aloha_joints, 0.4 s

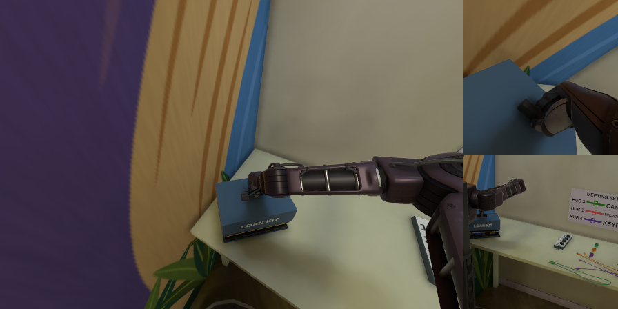R joints 98 23 -113 116 47 -58 82, 469 41 935, 2 0 -100, 88 47 2, 10, tips 12 25 104, 19 48 106, 4 48 105, -9 35 47, -18 36 43. Torso joints 662. Base. Camera 133 22 1392, 73 21 -65, 28 -96 0
[1.719, 0.407, -1.971, 2.026, 0.826, -1.007, 1.436, 0.13, 0.012, 0.025, 0.104, 0.019, 0.048, 0.106, 0.004, 0.048, 0.105, -0.009, 0.035, 0.047, -0.018, 0.036, 0.043, 0.662, 0.000, 0.000, 0.000]

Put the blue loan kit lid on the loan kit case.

[1.692, 0.405, -1.978, 2.019, 0.791, -1.007, 1.445, 0.00, 0.014, 0.042, 0.098, 0.018, 0.039, 0.102, 0.004, 0.041, 0.102, -0.009, 0.035, 0.047, -0.018, 0.036, 0.043, 0.662, 0.000, 0.000, 0.000]
